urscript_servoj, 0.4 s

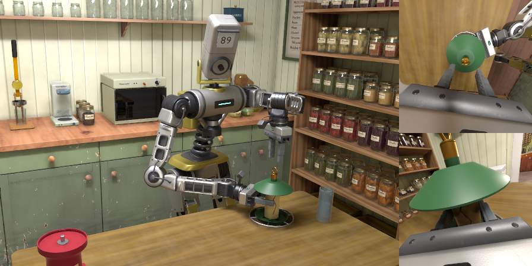R joints -2 23 -39 104 -80 -22 -83, 470 -72 80, 94 34 0, 34 -94 0, 53. L joints 92 -4 -77 66 -94 102 -40, 465 -73 254, 0 0 -100, -95 32 0, 48. Torso joints 437. Base. Camera 1348 -1230 717, -73 64 -26, 66 75 2
servoj([-0.0349, 0.4058, -0.6879, 1.8206, -1.3945, -0.3839, -1.4519]) # right
rq_move(132) # right
servoj([1.6005, -0.0642, -1.3510, 1.1443, -1.6359, 1.7786, -0.6953]) # left
rq_move(144) # left
set_torso([0.437])
set_base([0.000, 0.000, 0.0000])

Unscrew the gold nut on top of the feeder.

servoj([-0.0367, 0.4074, -0.6883, 1.8131, -1.4181, -0.3789, -1.4269]) # right
rq_move(150) # right
servoj([1.5910, -0.0615, -1.3584, 1.1494, -1.6403, 1.7689, -0.7462]) # left
rq_move(169) # left
set_base([0.000, 0.000, 0.0003])
